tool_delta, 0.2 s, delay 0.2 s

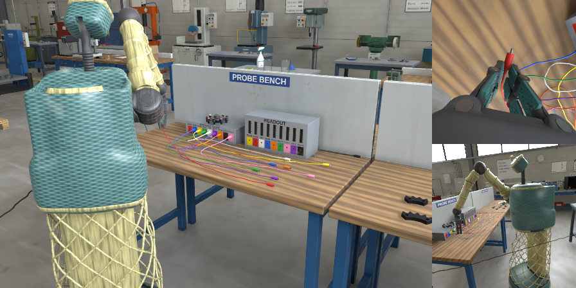R -337 653 2322, 0 100 8, 100 0 1, 13. Base. Camera 774, -1 32 95, 100 2 0

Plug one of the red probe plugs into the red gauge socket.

R546559506497501535487 B500500500
